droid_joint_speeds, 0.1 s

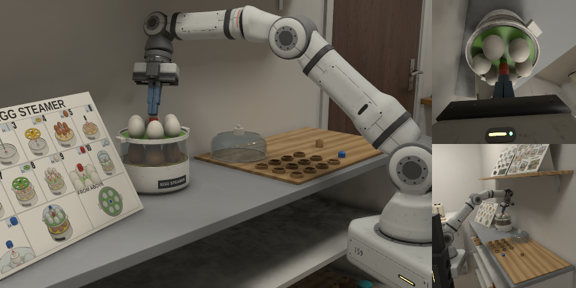R joints 53 43 51 24 95 70, 515 -459 199, 24 36 -90, -83 55 0, 0. Torso joints 432. Base. Camera 998 974 477, -41 -88 -24, -91 42 0

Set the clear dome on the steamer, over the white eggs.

[0.00, -0.01, 0.01, 0.00, 0.00, 0.00, 0.72, 0.000, 0.000, 0.000, 0.00]
